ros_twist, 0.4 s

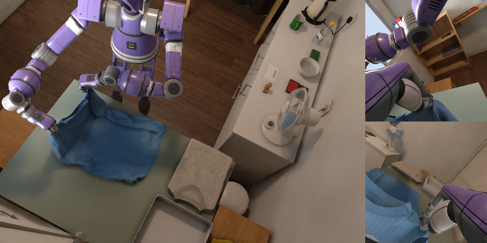R 544 -275 1042, 8 23 -97, 33 91 24, 0, tips 14 39 125, 22 49 125, 6 50 127, -12 47 122. L 294 -184 1043, 0 -18 -98, -4 98 -18, 0, tips 16 -40 125, 21 -51 126, 5 -51 126, -13 -47 122. Base. Camera 1024 161 2426, -41 11 -91, -10 98 16

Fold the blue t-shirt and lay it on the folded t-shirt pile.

right_twist: {linear: {x: 0.026, y: 0.060, z: 0.001}, angular: {x: 0.00, y: 0.00, z: 0.00}}
right_gripper: {position: 0.000}
right_thumb: {thumb_x: 0.000, thumb_y: 0.000, thumb_z: 0.000}
right_index: {index_x: 0.000, index_y: 0.000, index_z: 0.000}
right_middle: {middle_x: 0.000, middle_y: 0.000, middle_z: 0.000}
right_ring: {ring_x: 0.000, ring_y: 0.000, ring_z: 0.000}
left_twist: {linear: {x: 0.026, y: 0.061, z: -0.001}, angular: {x: 0.00, y: 0.00, z: 0.00}}
left_gripper: {position: 0.000}
left_thumb: {thumb_x: 0.000, thumb_y: 0.000, thumb_z: 0.000}
left_index: {index_x: 0.000, index_y: 0.000, index_z: 0.000}
left_middle: {middle_x: 0.000, middle_y: 0.000, middle_z: 0.000}
left_ring: {ring_x: 0.000, ring_y: 0.000, ring_z: 0.000}
cmd_vel: {linear: {x: -0.024, y: -0.060}, angular: {z: -0.004}}
